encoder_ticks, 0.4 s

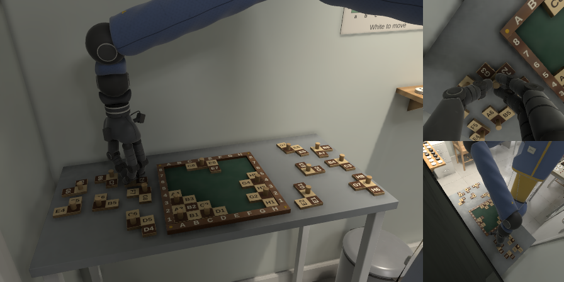R joints 100 6 -116 76 -67 16 -39, 865 79 33, 0 1 -100, -94 -34 0, 2, tips 0 -12 176, 15 13 178, -15 11 178. Torso joints 627. Camera 96 300 514, 75 -49 -45, -56 -83 -2
3189,2115,723,2907,1284,2228,1600,2,0,-12,176,15,13,178,-15,11,178,627

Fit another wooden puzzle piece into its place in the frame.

3204,2122,733,2919,1271,2236,1608,0,0,-10,175,15,10,177,-15,9,177,627
